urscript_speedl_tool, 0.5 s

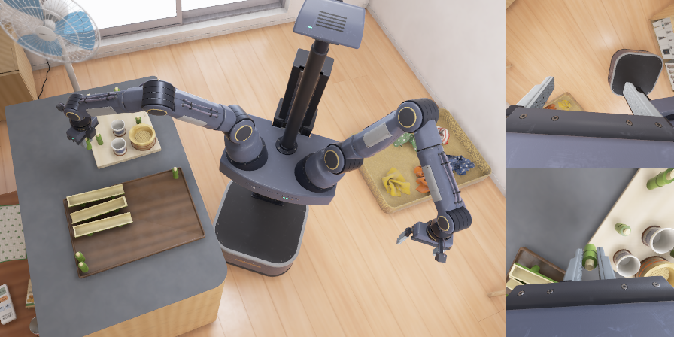R -463 1367 865, -9 99 5, 46 0 89, 21. L 687 1234 460, 0 100 0, -96 0 28, 110. Camera 1509, 10 86 50, 99 -12 0

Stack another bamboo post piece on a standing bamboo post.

speedl(in_tool([0.147, 0.190, 0.006, -0.04, 0.00, 0.40]), a=5) # right
rq_move(255) # right
speedl(in_tool([-0.001, 0.000, 0.000, 0.00, 0.00, 0.00]), a=5) # left
rq_move(0) # left
